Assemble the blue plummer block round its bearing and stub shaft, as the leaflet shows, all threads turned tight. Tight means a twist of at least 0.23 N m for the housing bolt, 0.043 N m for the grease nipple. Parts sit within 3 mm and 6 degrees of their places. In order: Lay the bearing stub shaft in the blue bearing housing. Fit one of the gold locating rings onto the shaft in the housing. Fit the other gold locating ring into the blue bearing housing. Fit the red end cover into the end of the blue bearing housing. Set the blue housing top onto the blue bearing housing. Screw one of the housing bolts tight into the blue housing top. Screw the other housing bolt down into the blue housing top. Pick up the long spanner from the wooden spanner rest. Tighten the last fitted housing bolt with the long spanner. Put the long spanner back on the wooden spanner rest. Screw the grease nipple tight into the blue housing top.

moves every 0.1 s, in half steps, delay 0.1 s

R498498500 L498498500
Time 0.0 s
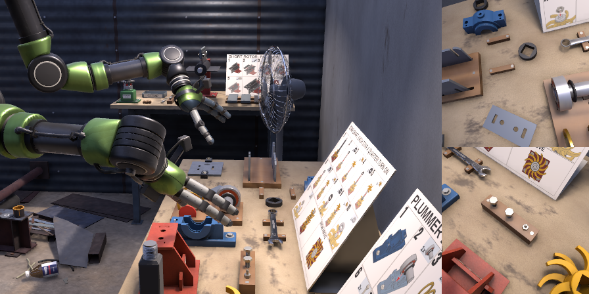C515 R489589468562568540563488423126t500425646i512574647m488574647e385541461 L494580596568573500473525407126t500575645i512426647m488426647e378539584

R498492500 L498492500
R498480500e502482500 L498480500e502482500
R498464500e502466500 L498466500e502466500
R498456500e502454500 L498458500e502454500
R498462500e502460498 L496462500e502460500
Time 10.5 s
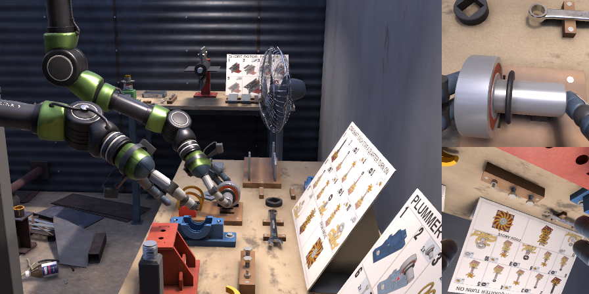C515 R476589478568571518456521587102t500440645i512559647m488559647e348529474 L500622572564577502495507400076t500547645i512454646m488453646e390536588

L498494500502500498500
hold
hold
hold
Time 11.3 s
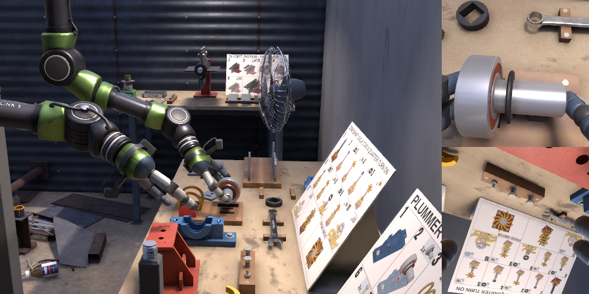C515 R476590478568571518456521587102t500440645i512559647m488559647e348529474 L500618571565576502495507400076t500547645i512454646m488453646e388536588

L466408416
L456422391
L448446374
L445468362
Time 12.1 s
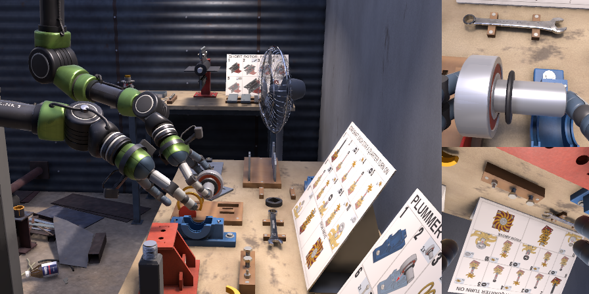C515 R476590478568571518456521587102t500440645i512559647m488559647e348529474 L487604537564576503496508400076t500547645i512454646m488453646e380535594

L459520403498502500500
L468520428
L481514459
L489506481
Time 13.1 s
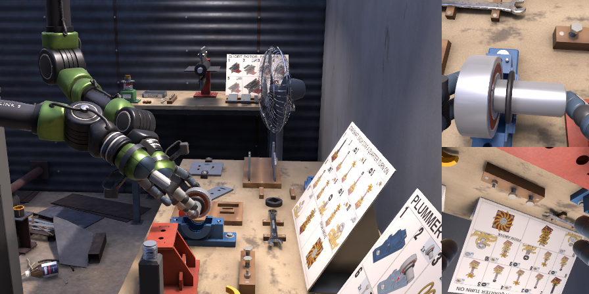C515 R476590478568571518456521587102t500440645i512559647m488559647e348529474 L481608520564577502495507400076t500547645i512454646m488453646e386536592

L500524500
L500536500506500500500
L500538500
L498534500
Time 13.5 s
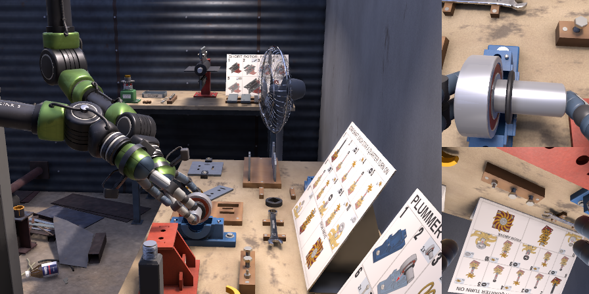C515 R476590478568571518456521587102t500440645i512559647m488559647e348529474 L481613520564577503495509401076t500547645i512454646m488453646e388536591

L498530500
L496528502
L496524502
L496516502
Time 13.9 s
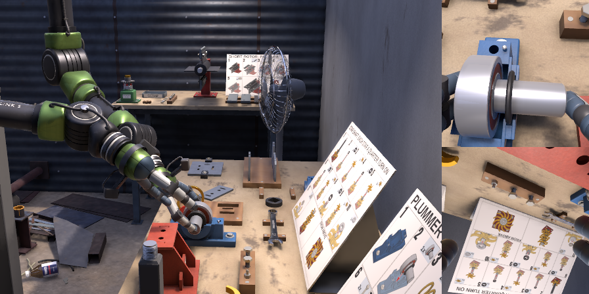C515 R476590478568571518456521587102t500440645i512559647m488559647e348529474 L481618520564577504495510401076t500547645i512454646m488453646e390536589

hold
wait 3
L498500500t500480498i500516499m500516499
L498498500t500499500i500500501m500500501
Lt500501500i500499500m500499500
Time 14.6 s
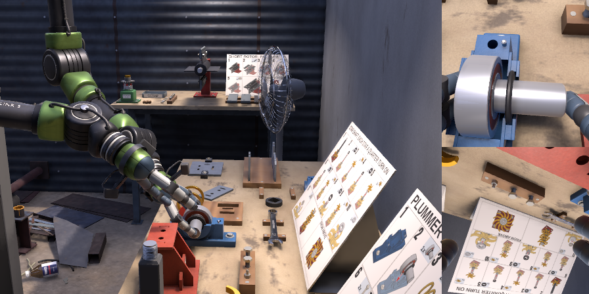C515 R476590478568571518456521587102t500440645i512559647m488559647e348529474 L481620520564576504495510401077t500547645i512454646m488453646e391536588

L498498500498500500500t500503500i500498500m500498500
Lt500503500i500497500m500497500
L498502502t500508500i500492500m500493500
Lt500508501i500491500m500491500
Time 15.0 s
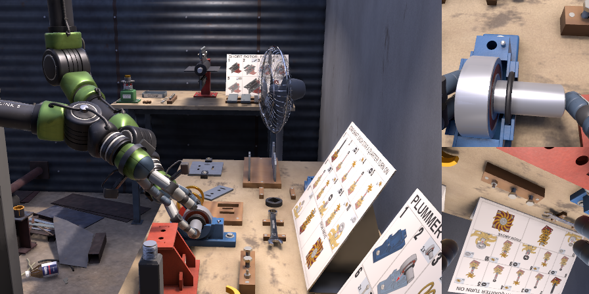C515 R476590478568571518456521587102t500440645i512559647m488559647e348529474 L481620520564576504495509401083t500551645i512451647m488450647e391536588

Lm500495500
Li500497500
hold
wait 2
L498484502
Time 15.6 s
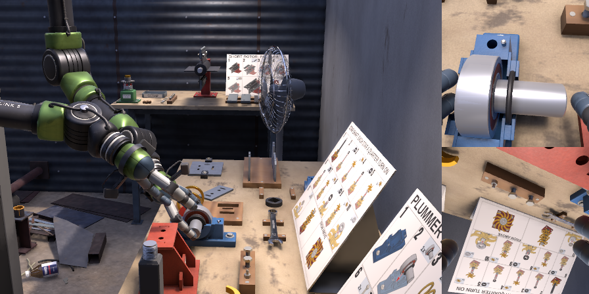C515 R476590478568571518456521587102t500440645i512559647m488559647e348529474 L481620520564576503495509401099t500559646i512443647m488443647e391536588

L498458502
L498436502
L498426500
L498436502
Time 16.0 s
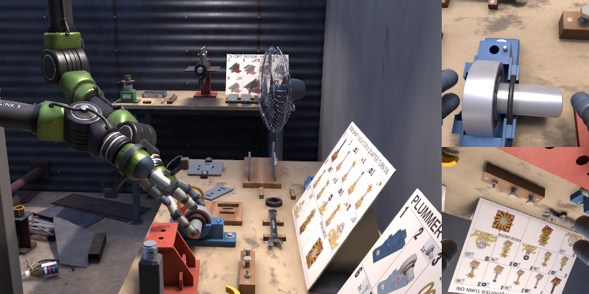C515 R476590478568571518456521587102t500440645i512559647m488559647e348529474 L481616520564577503495509401099t500559646i512443647m488443647e389536590

hold
L500478500
hold
hold
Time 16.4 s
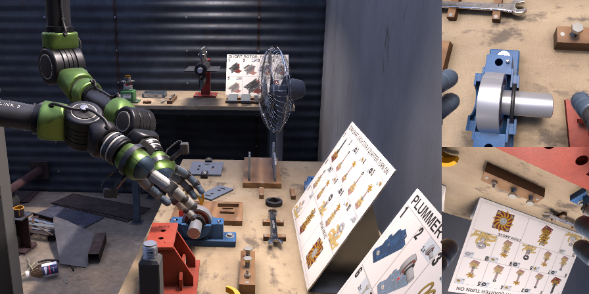C515 R476590478568571518456521587102t500440645i512559647m488559647e348529474 L481608520564577503495509401099t500559646i512443647m488443647e387536592

hold
hold
L497496514500500504500t500492500i500508500m500508500
L496492526501500510500t500489500i500512500m500511500
L495488538499500514500t500489500i500512500m500511500
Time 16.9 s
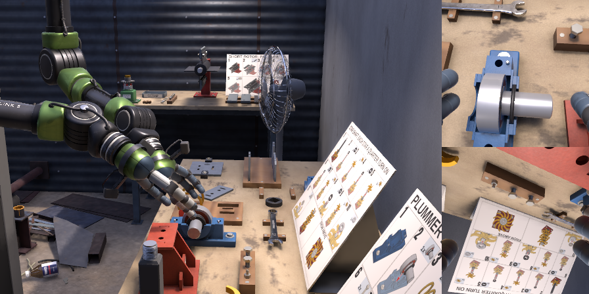C515 R476590478568571518456521587102t500440645i512559647m488559647e348529474 L481607520564577503495509401096t500557646i512444647m488444647e387536592

L493488545499500518500t500489500i500512500m500512500
L494488555500500520500t500489500i500512500m500512500
L493490565500498524500t500488500i500512500m500512500
L492492573500498526500t500488500i500512500m500512500
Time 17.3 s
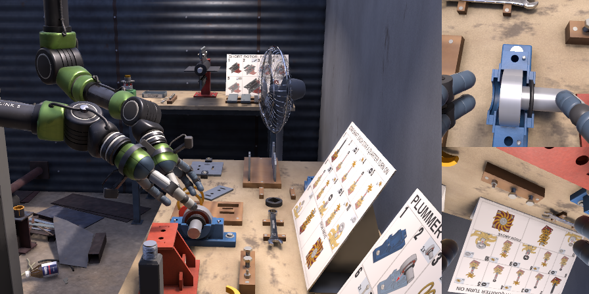C515 R476590478568571518456521587102t500440645i512559647m488559647e348529474 L480606527557582503494508401066t500543646i512459647m488459647e384536594

L494492575498498528500t500488500i500512500m500512500
L492492577498498528500t500487500i500512500m500512500
L492494575498498528500t500496499i500503499m500503499
L492496575498498528500t500486495i500511497m500511497
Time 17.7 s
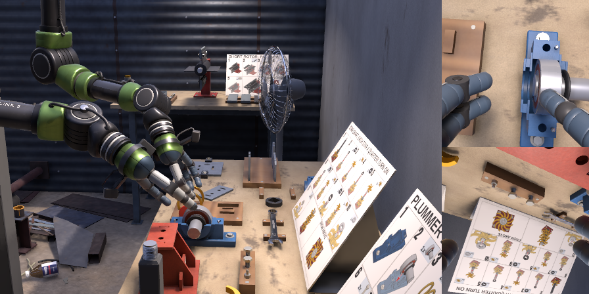C515 R476590478568571518456521587102t500440645i512559647m488559647e348529474 L479605538545589503494506400038t500528646i512474647m488473647e381535594

L492500575498498528500t500497500i500502500m500502500
L492502577498498528500t500487497i500510498m500510498
L492504577500498528500t500502502i500500501m500500501
L492510575500498528500t500494498i500506499m500506499
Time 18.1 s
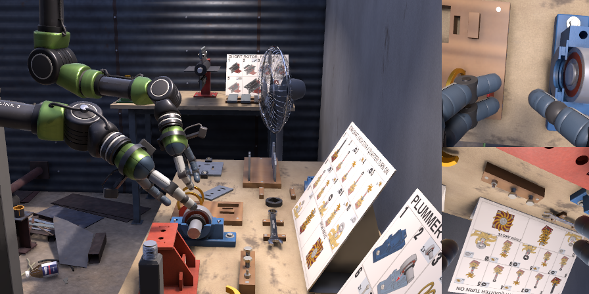C515 R476590478568571518456521587102t500440645i512559647m488559647e348529474 L477605549531595502494504400022t500519644i512480646m488480646e380535592

L493514571500498528500t500505502i500498501m500498501
L493522569498498528500i500498501m500498501
L493526567498500528500
L496528556498500524500
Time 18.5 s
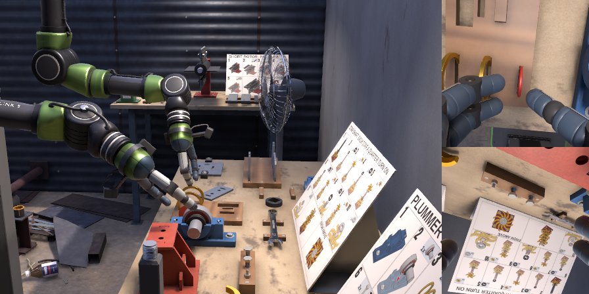C515 R476590478568571518456521587102t500440645i512559647m488559647e348529474 L476607560517599501494502400020t500519645i512482646m488481646e384536589

L495526544500500522500
L496526532499498518500
L496524526501498514500
L497516518501498510500
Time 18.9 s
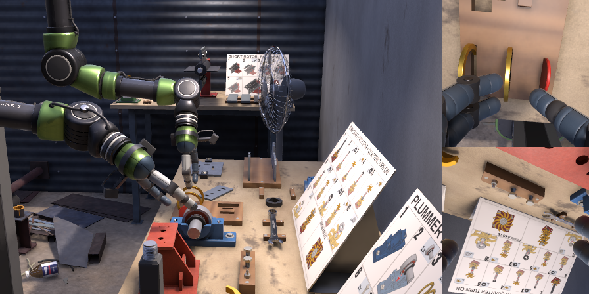C515 R476590478568571518456521587102t500440645i512559647m488559647e348529474 L475612568504600500494500400023t500521645i512481646m488480646e390536588

hold
L498502504500500502500
L498500500
hold
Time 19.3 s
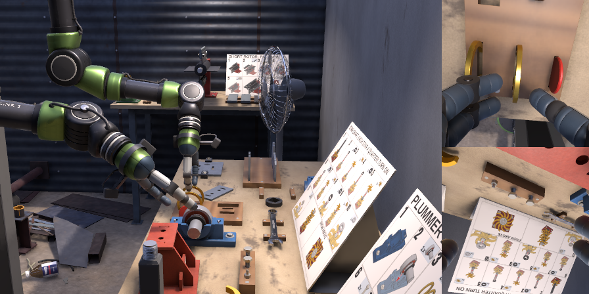C515 R476590478568571518456521587102t500440645i512559647m488559647e348529474 L475614571500600500495500400023t500521645i512481646m488480646e393536588

hold
L496514498
L496526498
L496534498
L498532498
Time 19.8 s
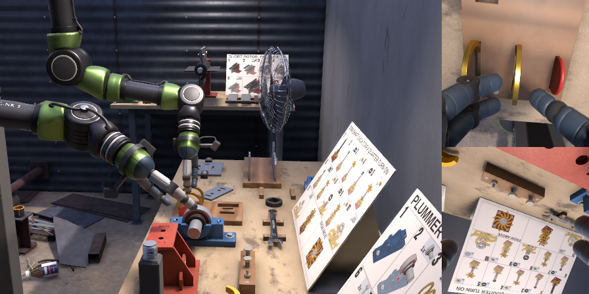C515 R476590478568571518456521587102t500440645i512559647m488559647e348529474 L475616570500600500495500400023t500521645i512481646m488480646e393536588

L496524498
hold
hold
hold
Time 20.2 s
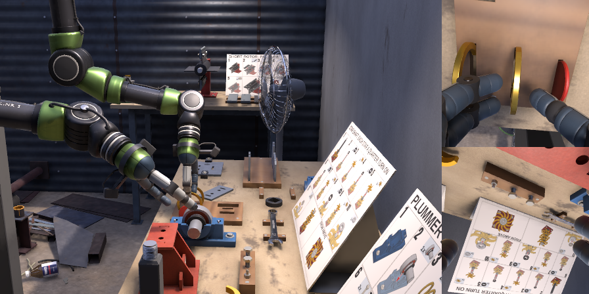C515 R476590478568571518456521587102t500440645i512559647m488559647e348529474 L475620570500600500495500400023t500521645i512481646m488480646e394536588

L498500500
hold
Lt500496500i500504500m500504500
Lt500495500
Li500504500m500505500
Lt500495500i500504500m500505500
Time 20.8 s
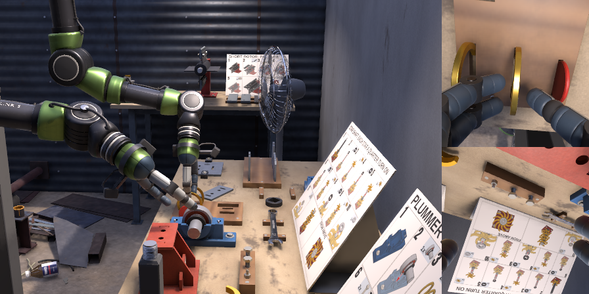C515 R476590478568571518456521587102t500440645i512559647m488559647e348529474 L475620570500600500495500400017t500517645i512483646m488483646e394536588

Lt500495500i500504500m500505500
Lt500495500i500504500m500505500
Lt500495500i500505500m500505500
Lt500495500i500505500m500505500
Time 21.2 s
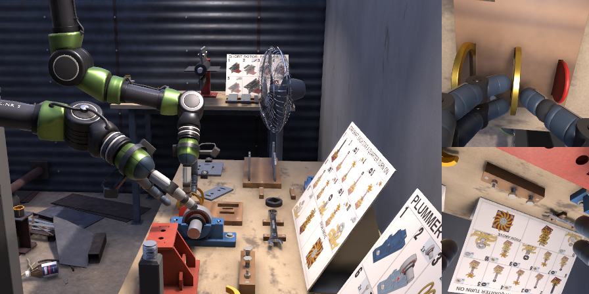C515 R476590478568571518456521587102t500440645i512559647m488559647e348529474 L475620570500600500495500400006t500512645i512488646m488489647e394536588

Lt500495500i500505500m500505500
Lt500499500i500501500m500501500
Lt500496497i500503498m500503498
Lt500493496i500505497m500506497
L498498500t500491496i500506497m500507497
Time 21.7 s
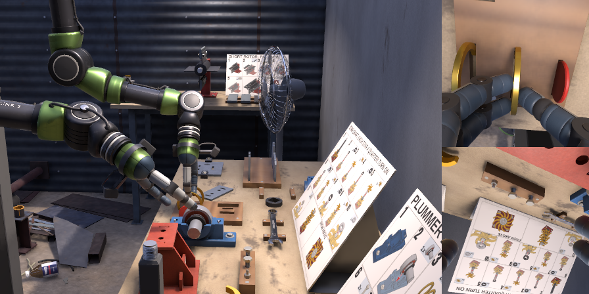C515 R476590478568571518456521587102t500440645i512559647m488559647e348529474 L475620570500600500495500400003t500510646i512490647m488490647e394536588

L498492500
L498486500
L498476500m500507497
L498466500
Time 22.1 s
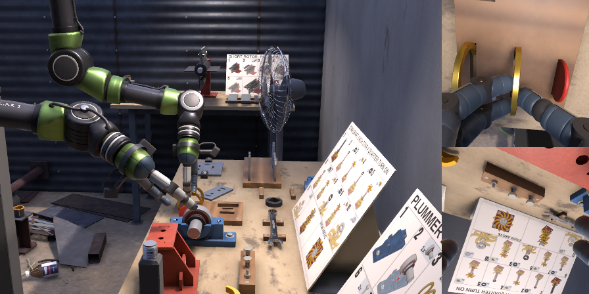C515 R476590478568571518456521587102t500440645i512559647m488559647e348529474 L475619570500600500495500400001t500509645i512491646m488491647e394536588

L498452500
L500442500
L500432496
L501426486
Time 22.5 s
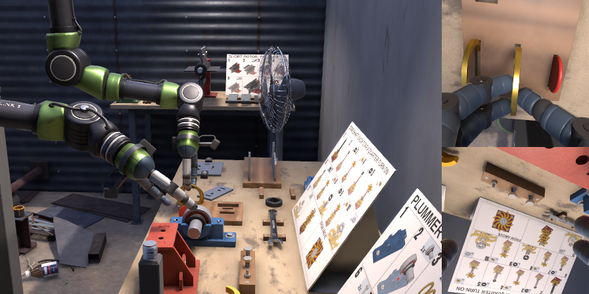C515 R476590478568571518456521587102t500440645i512559647m488559647e348529474 L475613570500600500495500400001t500509645i512490646m488491647e392536588

L503418462
L509416431
L514426401
L517444378498500500500
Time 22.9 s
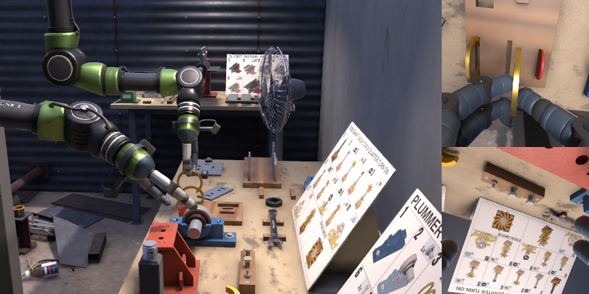C515 R476590478568571518456521587102t500440645i512559647m488559647e348529474 L475601566500600500495500400001t500509645i512490646m488491647e391536588

L520466366
L521482360
L521496358
L519504360
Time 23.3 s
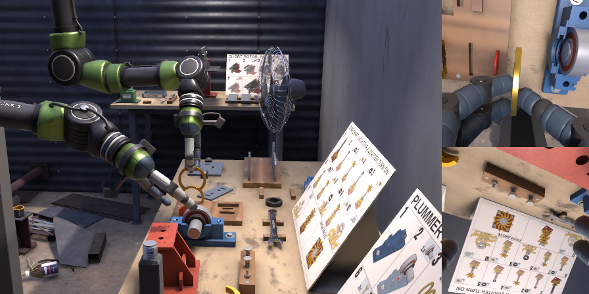C515 R476590478568571518456521587102t500440645i512559647m488559647e348529474 L479595546500600500495500400001t500509645i512490646m488491647e396536587

L515510381
L511512405
L506510441
hold
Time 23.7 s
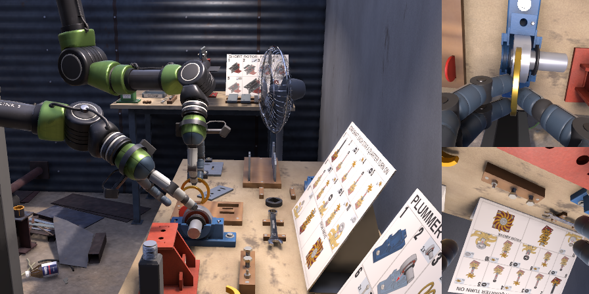C515 R476590478568571518456521587102t500440645i512559647m488559647e348529474 L482596527500600500495500400001t500509645i512490646m488491647e405535582

L501500490
hold
hold
hold
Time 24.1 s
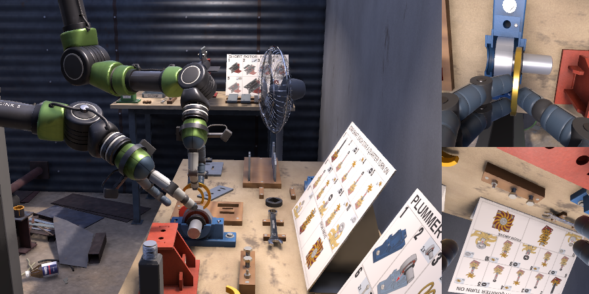C515 R476590478568571518456521587102t500440645i512559647m488559647e348529474 L482596523500600500495500400001t500509645i512490646m488491647e406534580

L498510500504504498500
L498520498508506497500
L498530498510506497500
L498534500510504497500
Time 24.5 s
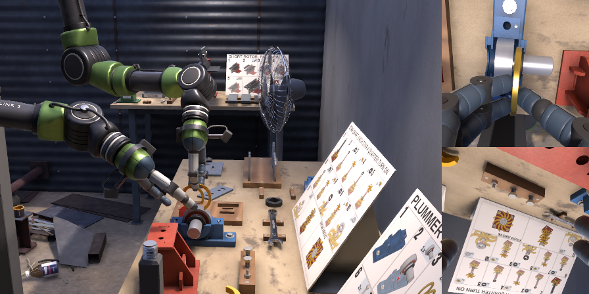C515 R476590478568571518456521587102t500440645i512559647m488559647e348529474 L482598523501600501493501400001t500509645i512490646m488491647e407534580

L498536502
L498536502
L498536502502500500500
L498534502500500500500
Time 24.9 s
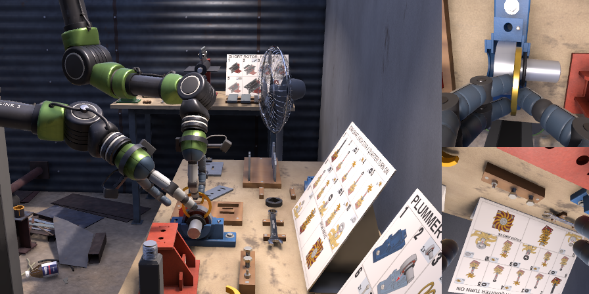C515 R476590478568571518456521587102t500440645i512559647m488559647e348529474 L482603523502600506492506401001t500509645i512490646m488491647e408534579

L498532502498500500500
L498530502496500500500
L498522502496500500500
hold
